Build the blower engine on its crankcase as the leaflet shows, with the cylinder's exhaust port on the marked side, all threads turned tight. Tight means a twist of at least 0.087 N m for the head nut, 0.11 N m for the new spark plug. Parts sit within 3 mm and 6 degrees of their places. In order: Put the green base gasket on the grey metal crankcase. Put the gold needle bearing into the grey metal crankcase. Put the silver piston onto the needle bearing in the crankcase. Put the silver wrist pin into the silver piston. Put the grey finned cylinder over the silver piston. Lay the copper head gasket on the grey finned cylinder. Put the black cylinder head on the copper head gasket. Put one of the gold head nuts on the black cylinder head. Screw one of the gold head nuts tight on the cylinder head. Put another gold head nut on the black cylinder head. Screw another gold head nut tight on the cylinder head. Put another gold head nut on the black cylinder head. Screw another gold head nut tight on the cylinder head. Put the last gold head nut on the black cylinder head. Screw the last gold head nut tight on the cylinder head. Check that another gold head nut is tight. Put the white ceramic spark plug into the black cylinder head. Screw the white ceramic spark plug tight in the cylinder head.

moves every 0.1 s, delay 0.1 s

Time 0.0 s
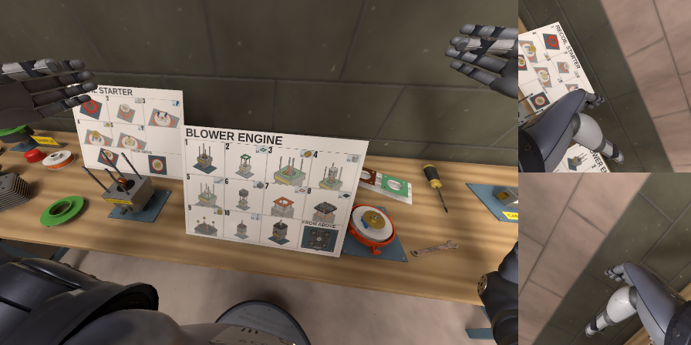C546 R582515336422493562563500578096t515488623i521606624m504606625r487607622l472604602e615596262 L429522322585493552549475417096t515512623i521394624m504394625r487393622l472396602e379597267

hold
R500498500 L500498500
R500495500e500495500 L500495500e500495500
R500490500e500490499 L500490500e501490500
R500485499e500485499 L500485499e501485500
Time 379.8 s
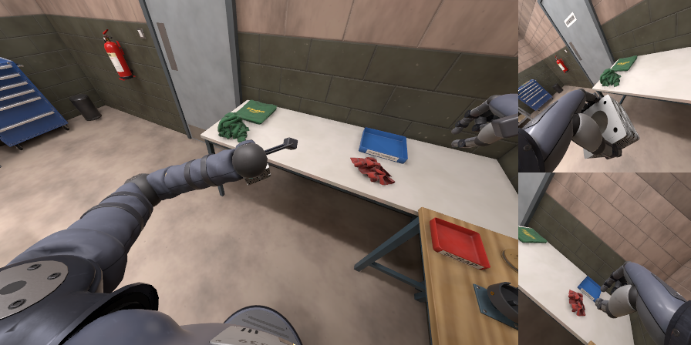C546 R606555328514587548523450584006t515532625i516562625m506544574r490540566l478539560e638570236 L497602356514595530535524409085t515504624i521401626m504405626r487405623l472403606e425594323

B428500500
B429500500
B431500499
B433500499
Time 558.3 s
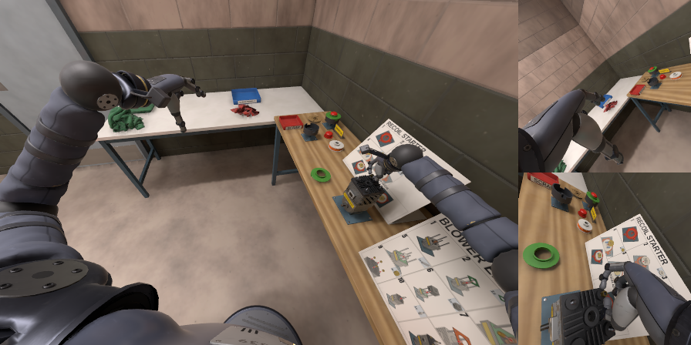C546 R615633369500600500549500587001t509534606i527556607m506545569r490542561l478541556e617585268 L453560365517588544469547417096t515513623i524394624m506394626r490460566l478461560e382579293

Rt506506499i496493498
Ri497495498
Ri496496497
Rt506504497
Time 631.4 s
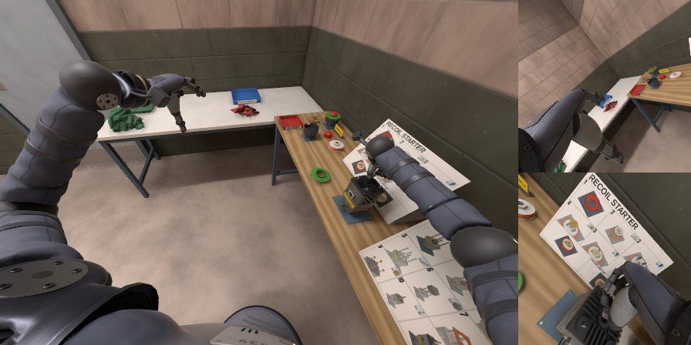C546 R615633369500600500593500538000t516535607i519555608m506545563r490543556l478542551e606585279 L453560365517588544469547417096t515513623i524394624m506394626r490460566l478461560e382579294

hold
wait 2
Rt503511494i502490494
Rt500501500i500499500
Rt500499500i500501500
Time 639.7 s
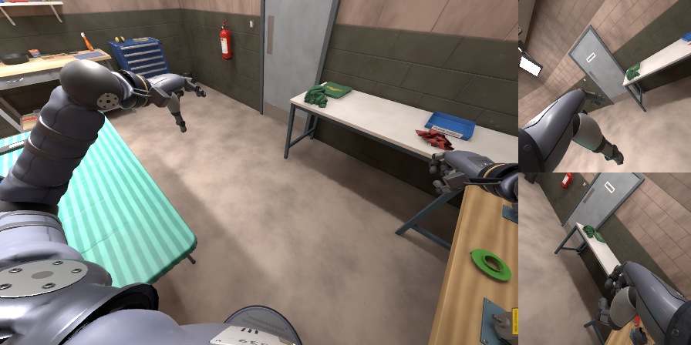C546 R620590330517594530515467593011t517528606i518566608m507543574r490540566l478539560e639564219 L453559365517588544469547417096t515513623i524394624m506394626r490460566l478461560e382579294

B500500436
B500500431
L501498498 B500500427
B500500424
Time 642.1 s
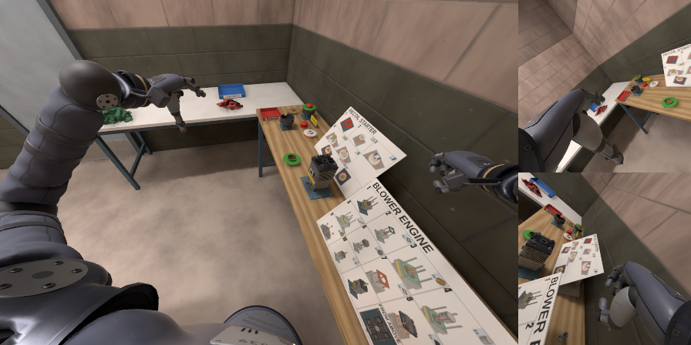C546 R619591330517594530515468593011t517528606i518566608m507543574r490540566l478539560e639564218 L453560365517588544469547417096t515513623i524394624m506394626r490460566l478461560e382579293

R506509499497498501500
R512520498494495502500
R519531496491493503500
R524540494489491505500
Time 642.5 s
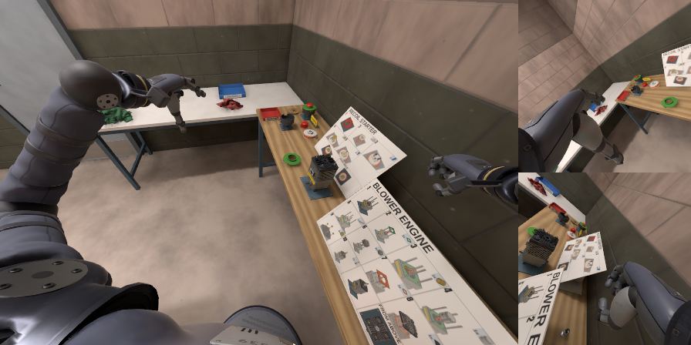C546 R622595329515595526512472595011t517528606i518566608m507543574r490540566l478539560e639564218 L453560365517588544469547417096t515513623i524394624m506394626r490460566l478461560e382579294

R528545493488490505500
R529546490488489505500
R526543483491488504500
R522537475495488503500
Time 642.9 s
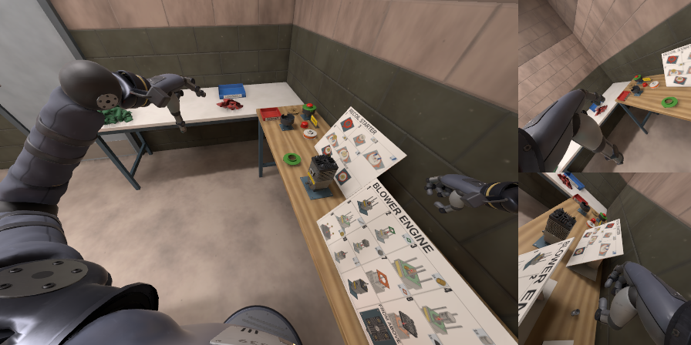C546 R633614325505599510499490600011t517528606i518566608m507543574r490540566l478539560e638566217 L453560365517588544469547417096t515513623i524394624m506394626r490460566l478461560e382579294

R518531465498488503500
R515526458502488503500
R512522455505489502500
R510519454506490501500
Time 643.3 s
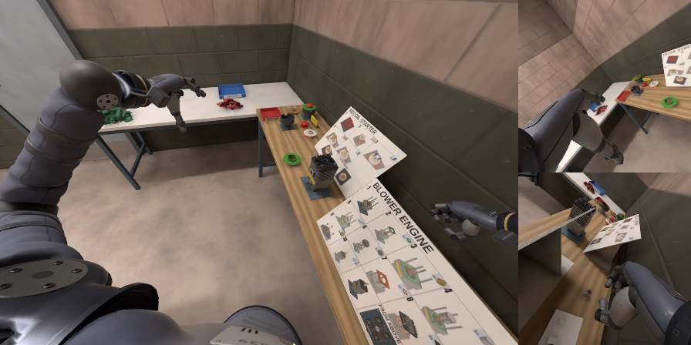C546 R641629311498600507482493598011t517528606i518566608m507543574r490540566l478539560e638563209 L453560365517588544469547417096t515513623i524394624m506394626r490460566l478461560e382579293

R507522457505490500500
R505529460503489500500
R502537466499488499500
R500543472496488499500
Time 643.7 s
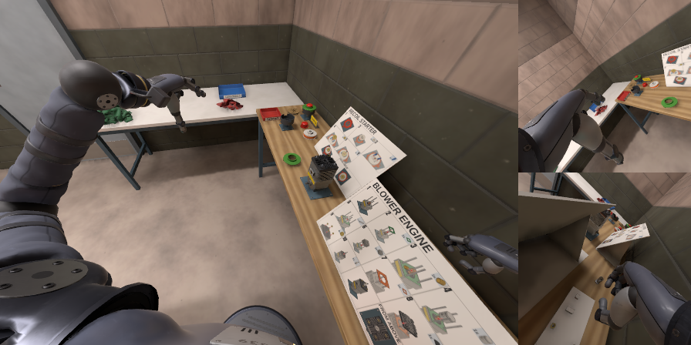C546 R645639292497599513467486593011t517528606i518566608m507543574r490540566l478539560e637555200 L453560365517588544469547417096t515513623i524394624m506394626r490460566l478461560e382579294

R497546479494489498500
R496545485493490497500
R496536489493492498500
R497526493495495498500
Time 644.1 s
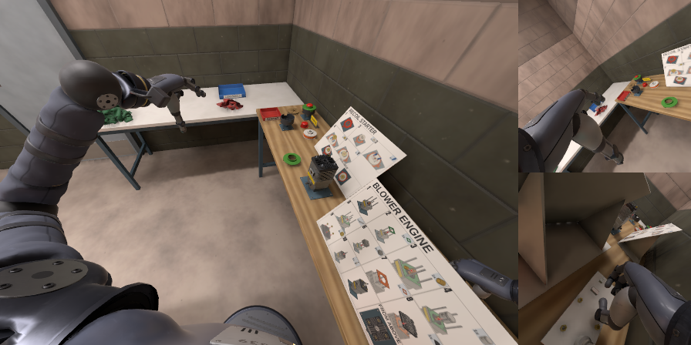C546 R645659282498600505452495587011t517528606i518566608m507543574r490540566l478539560e637562204 L453560365517588544469547417096t515513623i524394624m506394626r490460566l478461560e382579294

R498515496
R499505498499499499500
hold
hold
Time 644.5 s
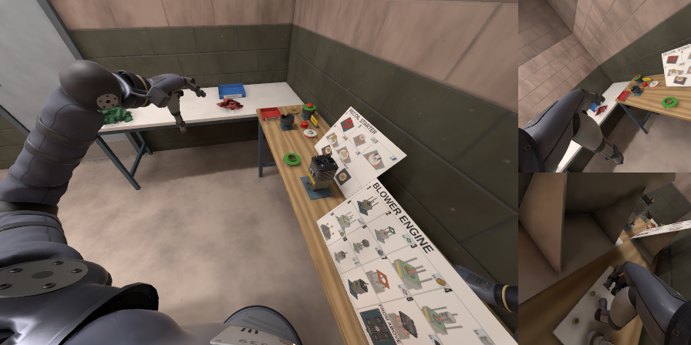C546 R644666279500600500448500585011t517528606i518566608m507543574r490540566l478539560e637566206 L453560365517588544469547417096t515513623i524394624m506394626r490460566l478461560e382579293

hold
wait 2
R498508500500502500500
R496517501500504501500
R496520501500504501500
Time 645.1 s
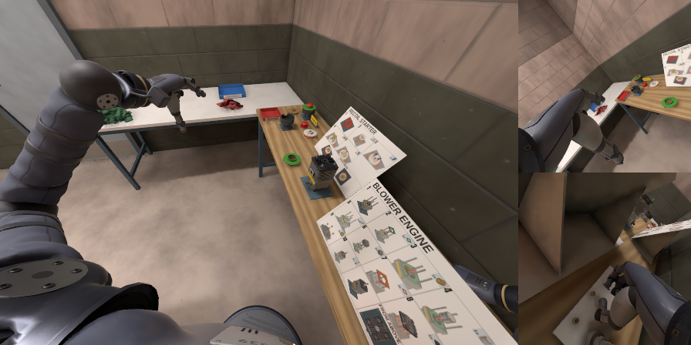C546 R644668280500600500448500586011t517528606i518566608m507543574r490540566l478539560e637567206 L453560365517588544469547417096t515513623i524394624m506394626r490460566l478461560e382579294

R497518501500503500500
R498516500e499507505
R498513500e499506505
R500506501e499503502
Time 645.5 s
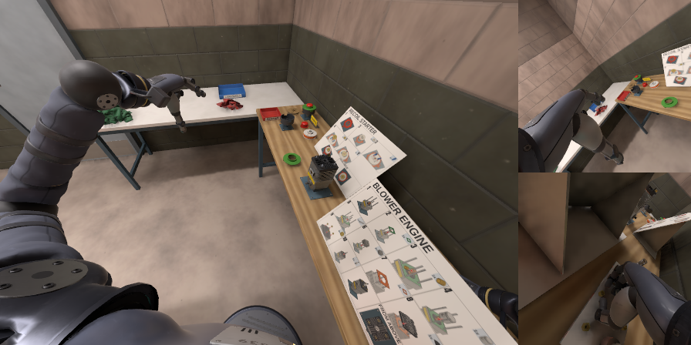C546 R642676280499600500452500588011t517528606i518566608m507543574r490540566l478539560e637572209 L453560365517588544469547417096t515513623i524394624m506394626r490460566l478461560e382579293

Re500501501
R500500500
hold
Rt500504500i500496500
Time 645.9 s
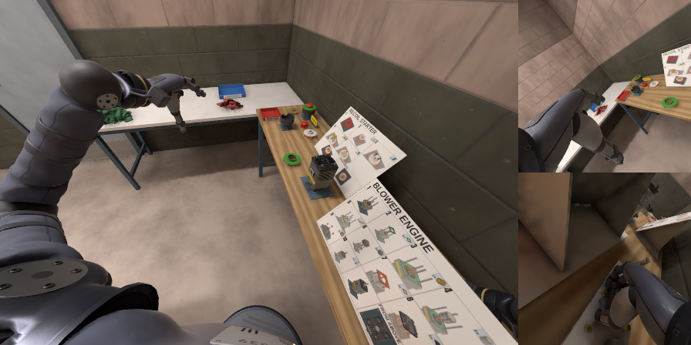C546 R642677280500600500452500588011t517528606i518566608m507543574r490540566l478539560e637573210 L453560365517588544469547417096t515513623i524394624m506394626r490460566l478461560e382579294

Rt500505500i500495500
hold
Ri501495500
R500499500i501495500
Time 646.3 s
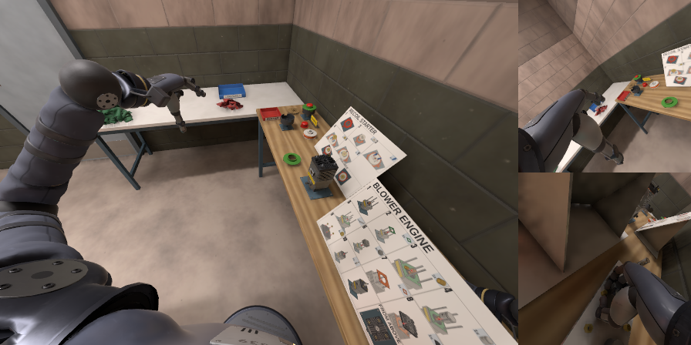C546 R642677280500600500452500588005t517533606i518561608m507543574r490540566l478539560e637573210 L453560365517588544469547417096t515513623i524394624m506394626r490460566l478461560e382579294

Rt500501500
Rt500502500i500495500
Rt500503500i500495500
Rt501500499i500499499
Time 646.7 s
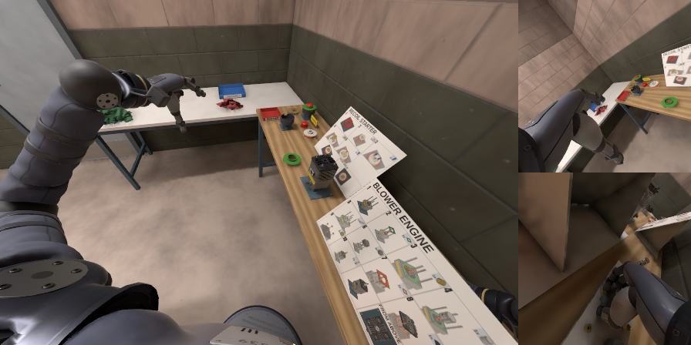C546 R642677280500600500452500588001t517534607i519557608m507543574r490540566l478539560e637573210 L453560365517588544469547417096t515513623i524394624m506394626r490460566l478461560e382579294

Rt501503498i501498498m500500498r500500498l501501498
Rt501504497i501497497m500500497r500500497
Rt501505498i501495498m500500497l501501497
Rm500500497r500500497
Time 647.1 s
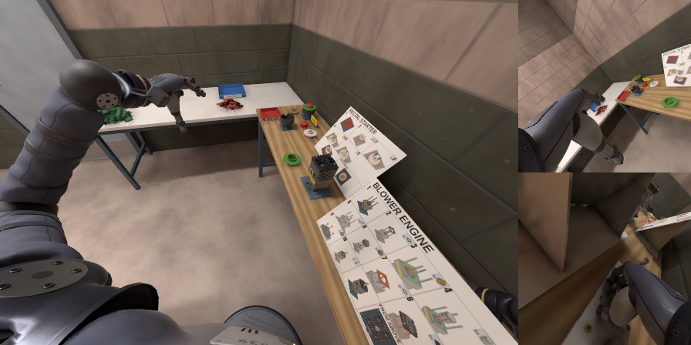C546 R642677280500600500452500588000t518535606i519556608m507543572r490540564l479540558e637573209 L453560365517588544469547417096t515513623i524394624m506394626r490460566l478461560e382579294

Rt500504499m500500497r500500497l501500498
Rm500500497l500500498
Rm500500497r500500497l500500498
hold
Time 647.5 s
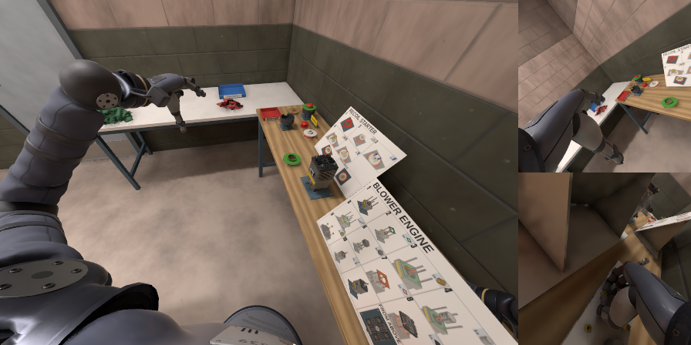C546 R642677280500600500452500588000t517535606i519556608m507543568r490540561l479540555e637573210 L453560365517588544469547417096t515513623i524394624m506394626r490460566l478461560e382579294

Rm500500497r500501497l500501498
hold
R500498500
R500489500m500501498r500501498l500501498
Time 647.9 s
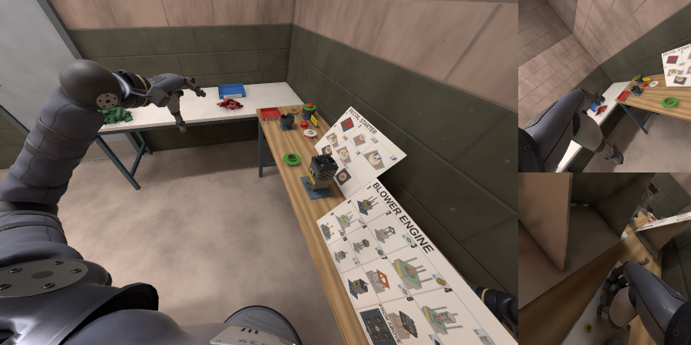C546 R642677280500600500452500588000t517535606i519556608m507543565r490541558l478541553e637573210 L453560365517588544469547417096t515513623i524394624m506394626r490460566l478461560e382579294

R501478500501501501500
R502469503502502503500
R503463508503504506500m500501499r500501499
R506456514505506511500
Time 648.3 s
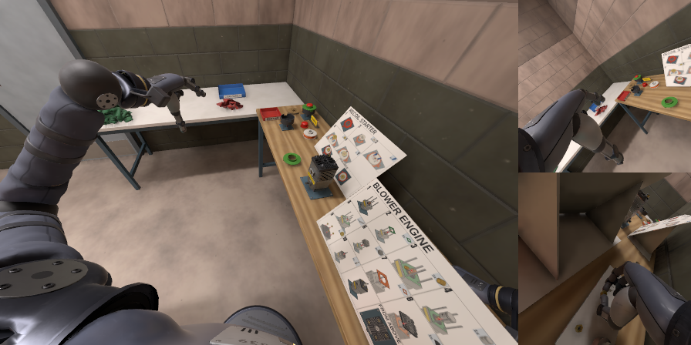C546 R642666281496600502454497589000t517535606i519556608m507544563r490542556l478542551e637567207 L453560365517588544469547417096t515513623i524394624m506394626r490460566l478461560e382579294

R508451519507507515500
R508449522507508517500
R506449525506509516500
R501452528503508512500
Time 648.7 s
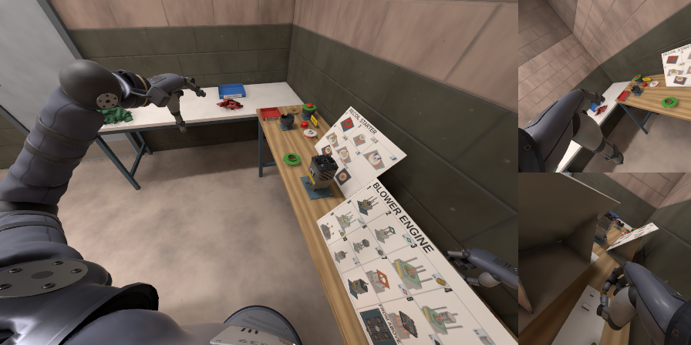C546 R645645290475596513467479592000t517535606i519556608m507545563r490542556l478542551e637562204 L453560365517588544469547417096t515513623i524394624m506394626r490460566l478461560e382579294

R495457532499507507500
R488462538495507503500
R483466543491507499500
R479470546487506495500
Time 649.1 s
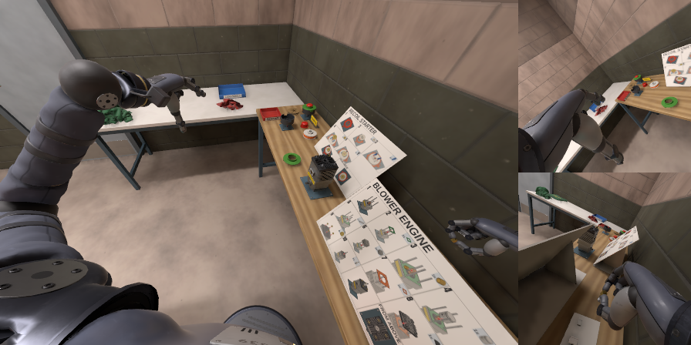C546 R641626305468594513480480596000t517535606i519555608m507545563r490542556l478542551e638561206 L453559365517588544469547417096t515513623i524394624m506394626r490460566l478461560e382579294

R476473548485505493500e502513540
R475475550484506492500e500510553
R475475551483506491500e496505564
R475474551483506491500
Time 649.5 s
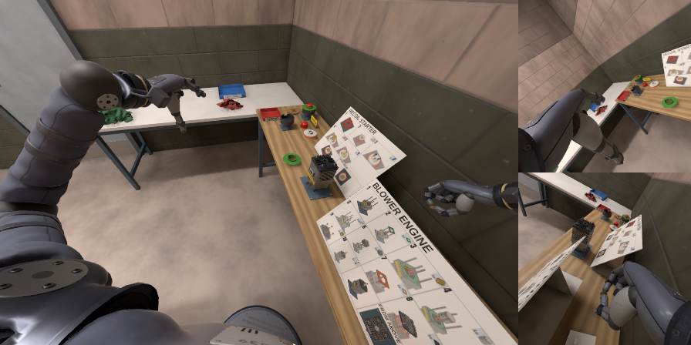C546 R630615326478597493486504599000t517535606i519556608m507545563r490542556l478542551e638567223 L453560365517588544469547417096t515513623i524394624m506394626r490460566l478461560e382579294

R474474551484505491500
R472478550486505492500
R470483547488505492500
R467490543492504493500
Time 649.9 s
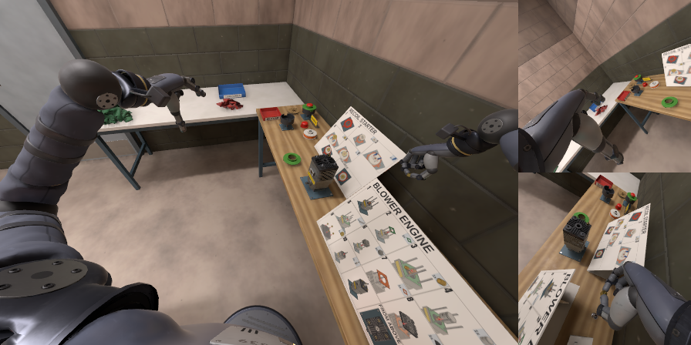C546 R619604347489595471496528596000t517535606i519555608m507545563r490542556l478542551e631564255 L453559365517588544469547417096t515513623i524394624m506394626r490460566l478461560e382579293

R465498539497503494500
R462508535502502495500e475497530
R459515532507501497500
R456521529511501498500
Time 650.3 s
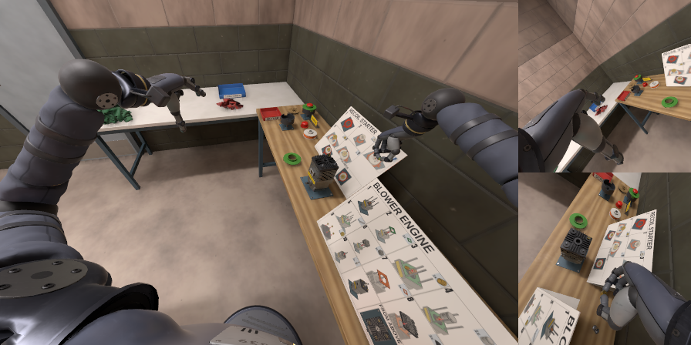C546 R603604364495595469503531595000t517535606i519555608m507545563r490542556l478542551e617561276 L453559365517588544469547417096t515513623i524394624m506394626r490460566l478461560e382579293

R454525527513500498500
R454525526513500498500
R455525526513500498500
R460524523512500498500
